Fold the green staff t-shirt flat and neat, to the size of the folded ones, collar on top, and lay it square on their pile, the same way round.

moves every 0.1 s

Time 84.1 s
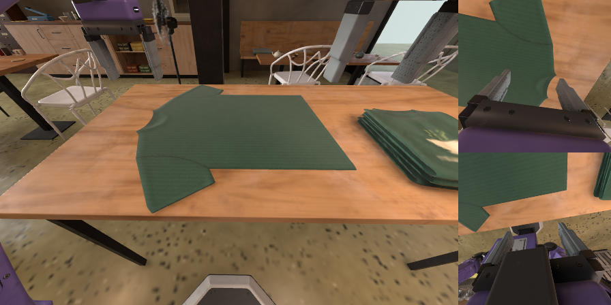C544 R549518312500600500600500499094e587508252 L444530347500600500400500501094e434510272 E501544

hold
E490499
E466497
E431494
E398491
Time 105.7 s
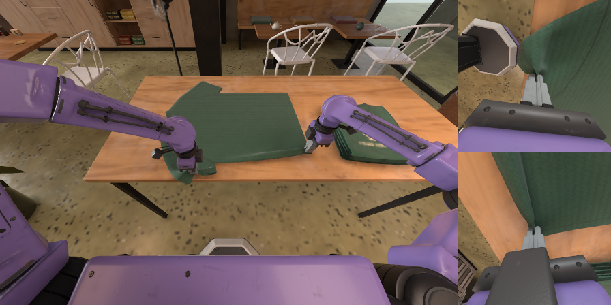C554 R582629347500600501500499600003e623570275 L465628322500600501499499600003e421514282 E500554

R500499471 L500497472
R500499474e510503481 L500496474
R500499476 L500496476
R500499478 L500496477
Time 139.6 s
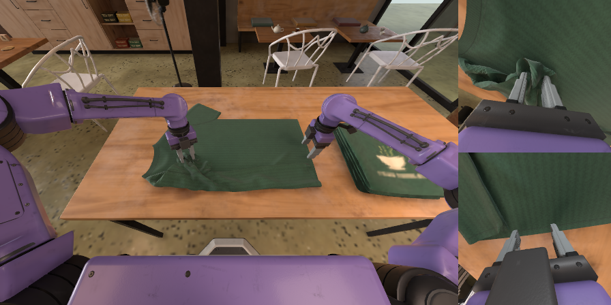C554 R581628348500600500500500600065e623569275 L456627336500598480588509546032e402537294 E500554

L500498500
hold
hold
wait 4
L498501501
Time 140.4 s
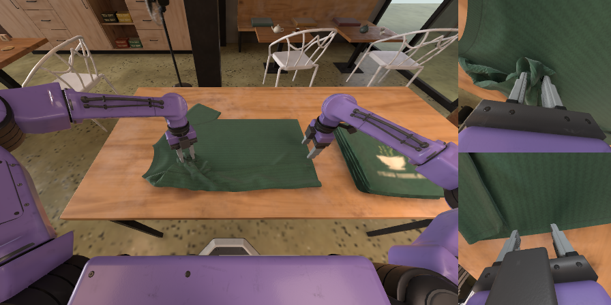C554 R581628348500600500500500600065e623569275 L456627336500598480588509546032e402537294 E500554

L496502502500500500495
L494502503
L495502503
L496501502
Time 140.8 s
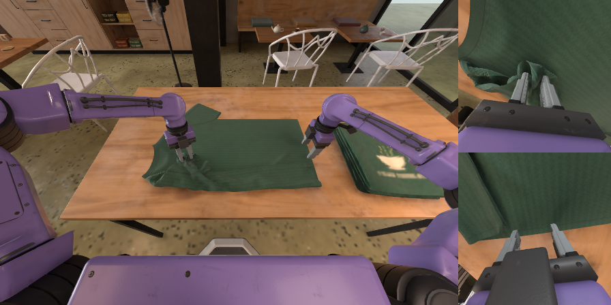C554 R581628348500600500500500600065e623569275 L455627337500598480588509546027e402538293 E500554

hold
hold
L500500500500500500490
L500500500500500500490
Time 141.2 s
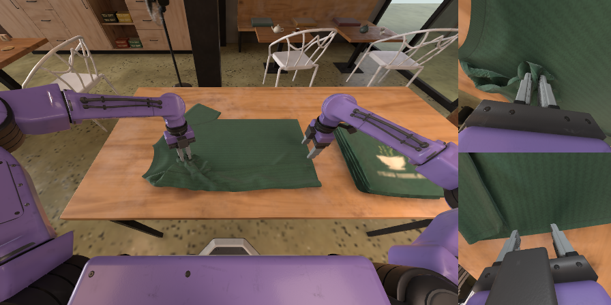C554 R581628348500600500500500600065e623569275 L454627337500598480588509546017e402538293 E500554

L500500500500500500491
L500500500500500500491
L500500500500500500491
L500500500500500500495
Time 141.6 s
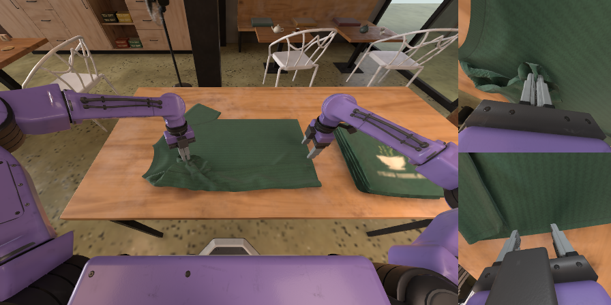C554 R581628348500600500500500600065e623569275 L454627337500598480588509546006e402538294 E500554

hold
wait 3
L500496501
L500493502
L500488504
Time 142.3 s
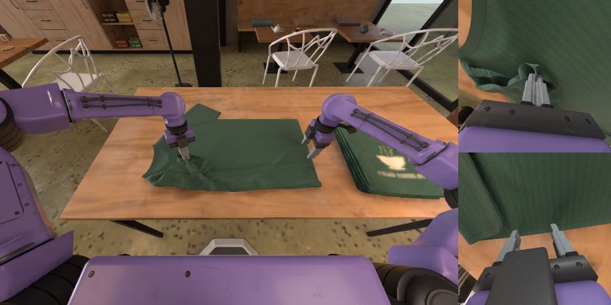C554 R581628348500600500500500600065e623569275 L454626338500598480588509546002e402538293 E500554

L500486504
L500485505
L500485505
L500487505
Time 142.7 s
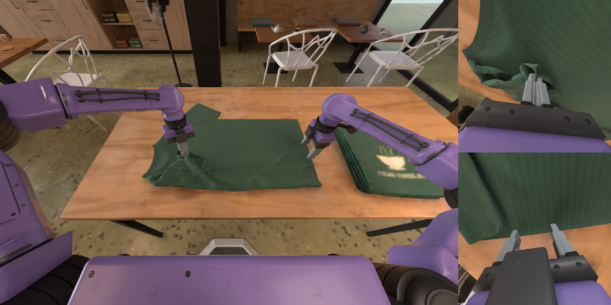C554 R581628348500600500500500600065e623569275 L454622339500598480588509546002e402536293 E500554

L500489504
L500493502
hold
hold
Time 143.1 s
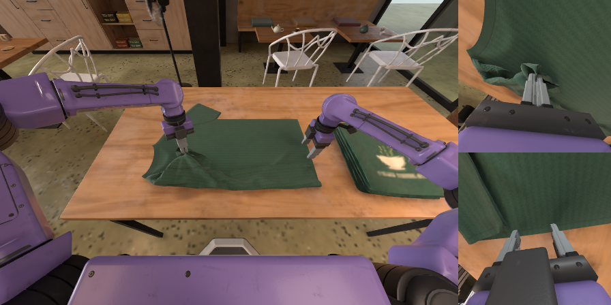C554 R581628348500600500500500600065e623569275 L454619340500598480588509546002e403535292 E500554

hold
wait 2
R495496498500501501497
R490493496500501502500
R485489494500501503500
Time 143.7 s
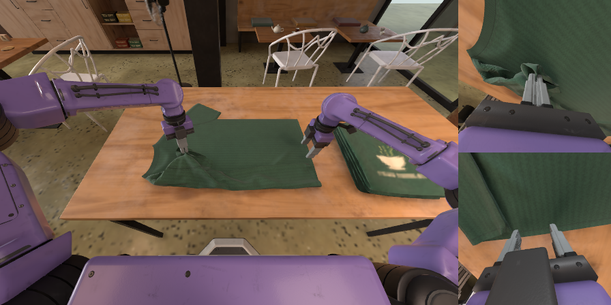C554 R579626347499600500500500600062e623569275 L454619340500598480588509546002e403535292 E500554

R482488494500501504493
R480486493500502505500
R477486493500502505495
R475485492500503506500
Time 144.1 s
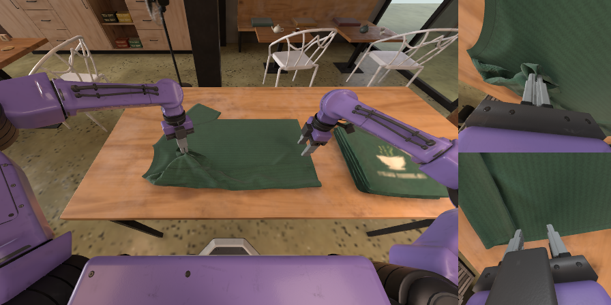C554 R573622345494600500502500600050e623567275 L454619340500598480588509546002e403535292 E500554

R472485491500503506495e499500502
R469486490500503507500
R466487489500502507494
R464488489500502507500
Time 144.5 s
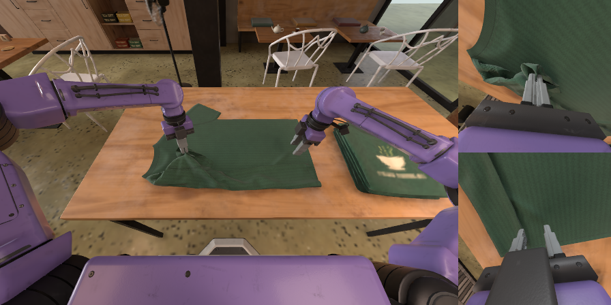C554 R561617342485599501506500600039e622567276 L454619340500598480588509546002e403535292 E500554

R461490489501503507495
R458493488501503508500
R454496487501504509495
R451498486501504510500
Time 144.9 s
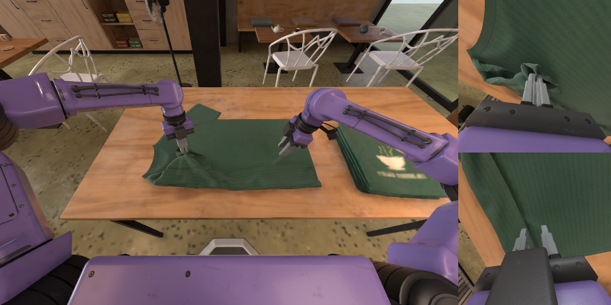C554 R546615337476597503510500599029e621566278 L454619340500598480588509546002e403535292 E500554

R447498485502504510495e492504512
R443498484502504510500
R440498483502504510495
R438498483502504510500
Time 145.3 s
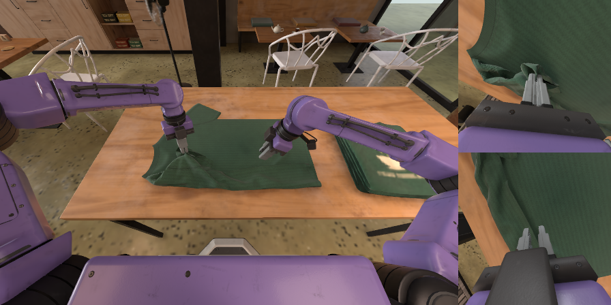C554 R526614332466594506515499599019e617566283 L454619340500598480588509546002e403535292 E500554

R437498483502504510495e481503523
R437498483502504511500
R438498484502504511496
R439498486502504511500
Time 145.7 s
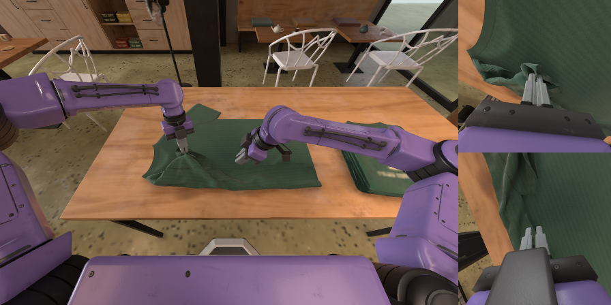C554 R504613326455589510520499598009e610566292 L454619340500598480588509546002e403535292 E500554

R441498488502504510500e470503525
R444498490502504510500e470505523
R448498492502504510491e469507521
R453498495502503509500e472506518
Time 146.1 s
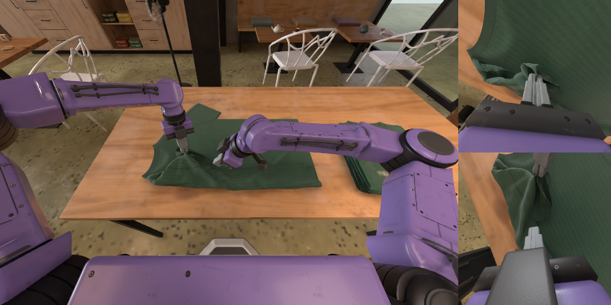C554 R485613322446583514525500597000e599567300 L454619340500598480588509546002e403535292 E500554

R457499497502503509500
R461501499502503507500
R465503501502503506500
R469507502502502505500
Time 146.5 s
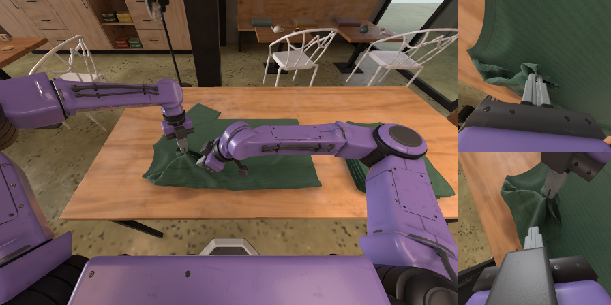C554 R471613322440578518528500596000e589568306 L454619340500598480588509546002e403535292 E500554

R472510503501502505500e480512509
R476512503501502504500e481515506
R479513503501502504500
R482512503502501503500
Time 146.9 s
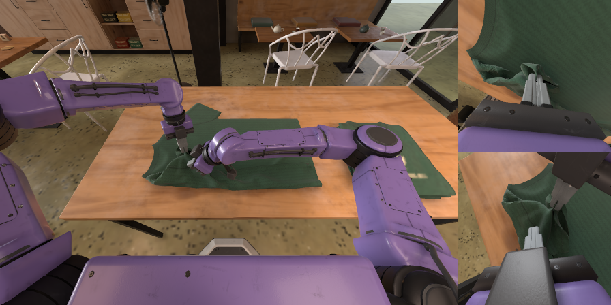C554 R463617323437575520530500595000e582572308 L454618340500598480588509546002e403535292 E500554

R484510503502501503500
R489506502
hold
hold
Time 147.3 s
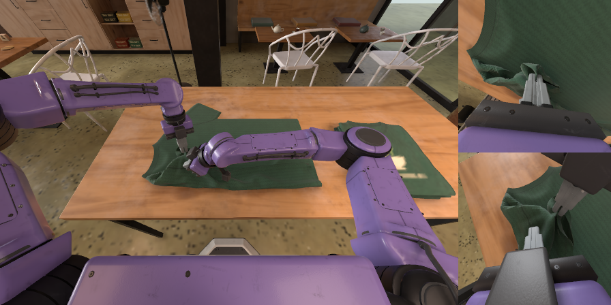C554 R459619323435573521531500595000e579574309 L454618340500598480588509546002e403535292 E500554

R501500500
hold
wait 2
R499502500 L500501500
R499505500 L500502500
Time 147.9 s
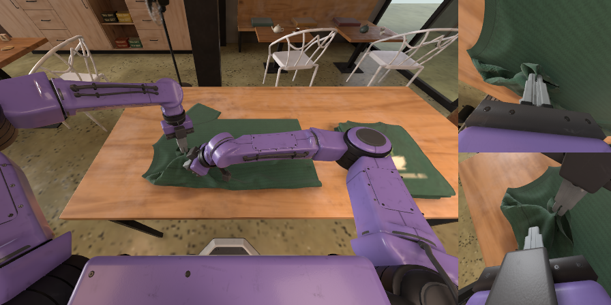C554 R459619323435573521531500595000e579574309 L454618340500598480588509546002e403535292 E500554

R498508500 L500504499
R498510500 L500505499
R498512500 L500506499
R498513500 L500506499
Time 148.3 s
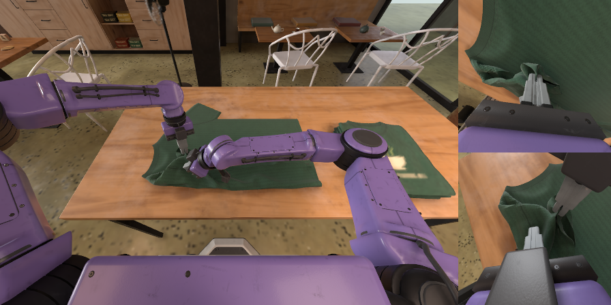C554 R459622323435573521530500595000e578576309 L454620340500598480588509546002e403535292 E500554

R498514500e499512499 L500506499
R498513500 L500506498
R498513500 L500506499
R498512500 L500506499
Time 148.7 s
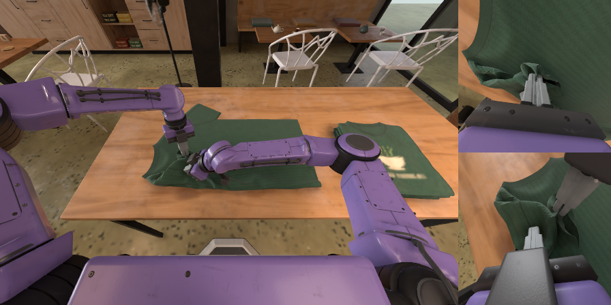C554 R458628324435573521531500595000e577580309 L454623340500598480588509546002e403536293 E500554

R498510499 L500505499
R499508499 L500504499
hold
hold
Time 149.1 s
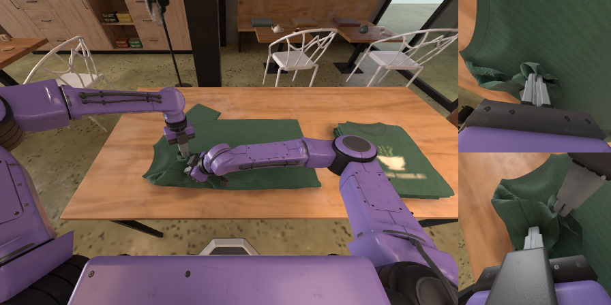C554 R457630324435573521531499595000e577582309 L454624340500598480588509546002e402537294 E500554

hold
L499500502
L499499503
L499498505
L500498505
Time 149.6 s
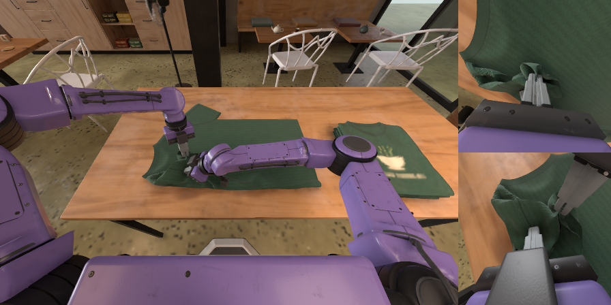C554 R457630324435573521531499595000e577582309 L454624340500598480588509546002e403537294 E500554

L499498506
L499498507
L499497508
L499497508e501504502
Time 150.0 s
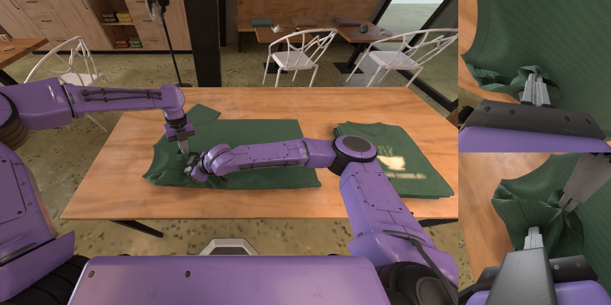C554 R457630324435573521531499595000e577582309 L454623343500598480588509546002e404537295 E500554

L499498507
L499498507
L499498506
L500498505
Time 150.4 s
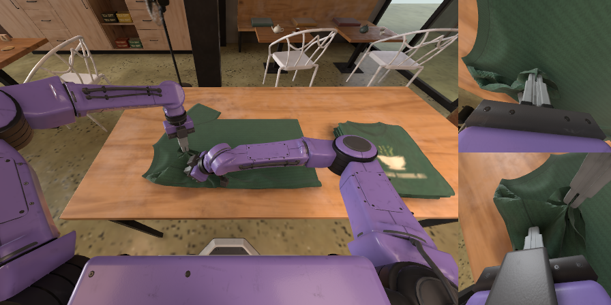C554 R457630324435573522531499595000e577581309 L454622345500598480588509546002e404538295 E500554

hold
hold
L499500501
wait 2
L499499502
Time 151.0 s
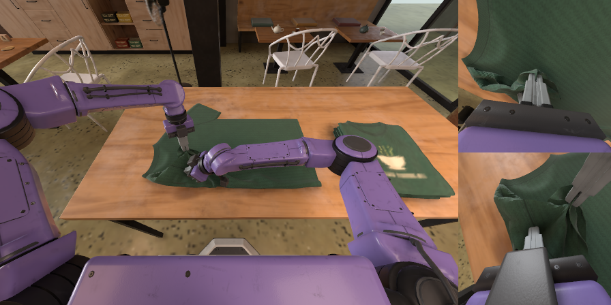C554 R457630324435573522531499595000e577581309 L454622345500598480588509546002e404538295 E500554

hold
L499498504
L499498505
L499498506
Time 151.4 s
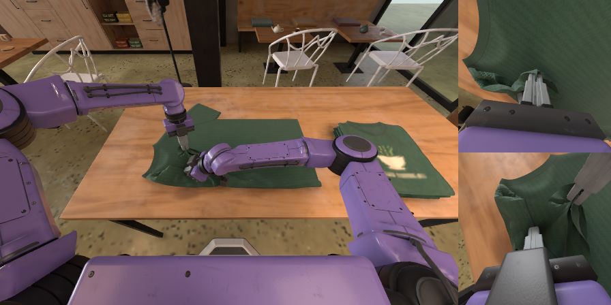C554 R457630324435573522531499595000e577581309 L453622346500598480588509546002e405538296 E500554

L499498506
R499504499 L499498506
L499497506
L499497506
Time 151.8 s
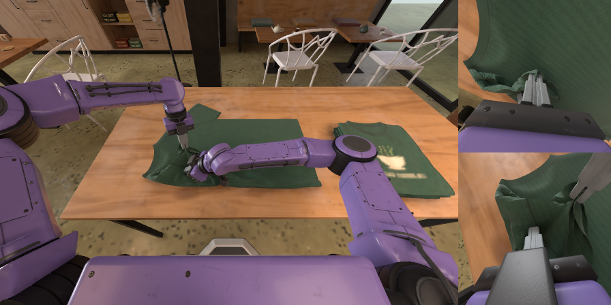C554 R457630324435573522531499595000e577581309 L453621348500598480588509546002e405538296 E500554

hold
L499498504
R500504498
L499498503
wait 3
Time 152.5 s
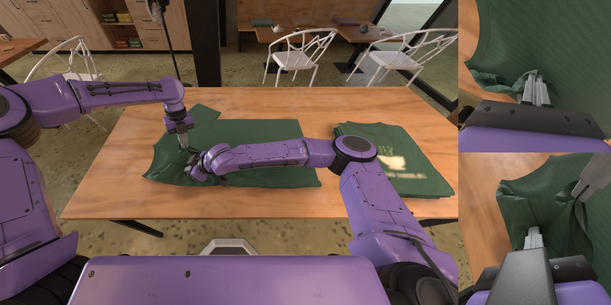C554 R457630324435572522531499595000e577581309 L453621349500598479588509546002e406539297 E500554

R500505498 L499498502501493502500
R500506498 L498498501501486503500
L497498500501480504500
L497498500501479504500
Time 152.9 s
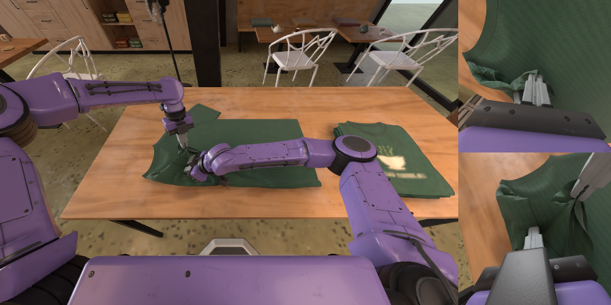C554 R457630324435572522531499595000e577581309 L452621348500598480580512559002e406537296 E500554

L497498500500479504500
L497498500500479504500
L497498500500478504500
L498498500501478504500
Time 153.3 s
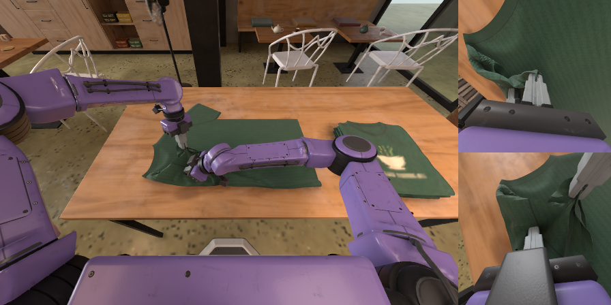C554 R457630324435572522531499595000e577581309 L451621347500598480562516577002e408534295 E500554

L498498500501479504500
L498498500501479504500e503493497
L498498500500479504500
L499498499500478504500
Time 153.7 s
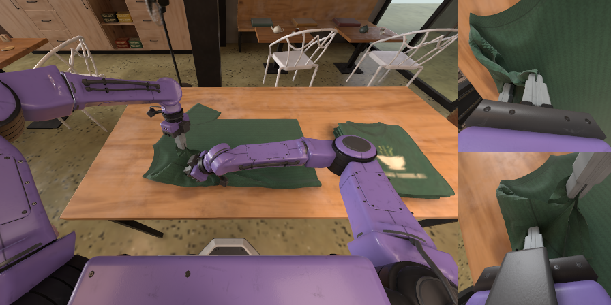C554 R457630324435572522531499595000e577582309 L451621346500598480540518590002e409532294 E500554

L499498499500478504500
L499498499501479505500
L499498499501479504500
L499498499501479504500
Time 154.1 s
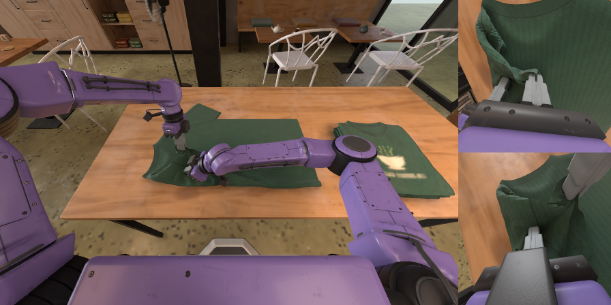C554 R457630324435572522531499595000e577582309 L451621345500598480516520597002e411529293 E500554

L499498499500478504500
L500498499500478504500
L500498499500478504500
L500498499501479504500
